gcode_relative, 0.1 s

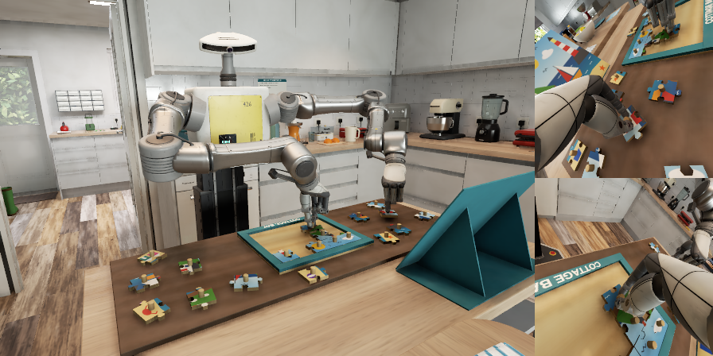R 525 62 49, 1 -2 -100, -44 90 -2, 0, tips 17 39 134, 17 63 135, 7 47 72, -11 45 64. L 559 349 53, 0 0 -100, -69 72 0, 1, tips 16 -38 135, 17 -62 136, 7 -48 74, -11 -44 66. Base. Camera 1256 -472 412, -86 45 -24, 47 88 -3

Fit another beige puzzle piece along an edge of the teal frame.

T2 G91 G1 X0.0 Y0.0 Z0.0 A0.0 B0.0 C0.0 S0.0
